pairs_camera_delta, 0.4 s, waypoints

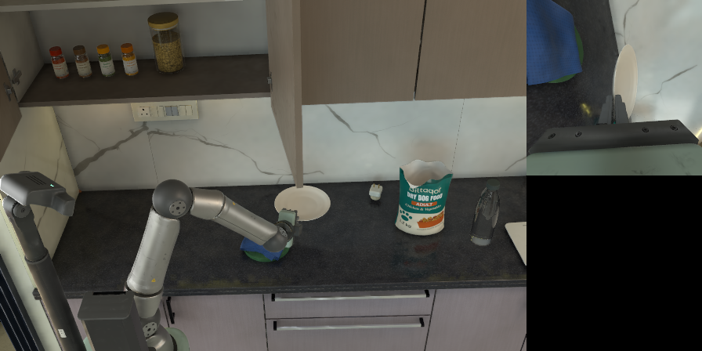R 103 146 1927, 32 -17 93, 10 -97 -21, 4. Camera 1452, -5 -79 -61

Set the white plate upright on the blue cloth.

position x=-105 y=+46 z=-26 rotation rx=+0.4 ry=-7.8 rz=-6.4 grip=-4
